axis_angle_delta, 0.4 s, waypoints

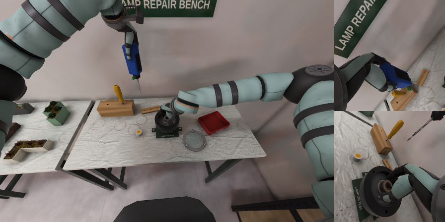R 492 -36 102, 0 0 -100, 84 55 0, 45, tips 13 10 104, 18 68 105, 4 68 105. L 594 80 359, -2 2 -100, -99 14 2, 36, tips 4 -13 103, 18 -59 105, 5 -64 105. Base. Head -4 40. Camera 151 -6 536, 66 -6 -74, -8 -100 1

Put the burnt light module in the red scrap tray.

right position: 0.0 0.0 0.0; gripper: 3.0; thumb: 0.0 0.8 0.0; index: 0.0 -0.9 0.0; middle: -0.1 -0.9 0.0
left position: 0.0 0.0 0.1; rotation: 0.94 0.34 0.01 0.1; gripper: 2.1; thumb: 0.7 -3.2 -0.9; index: -0.1 2.1 -0.7; middle: 0.0 1.3 -0.4
base: 0.0 0.0 0.0
head: 0.1 0.0
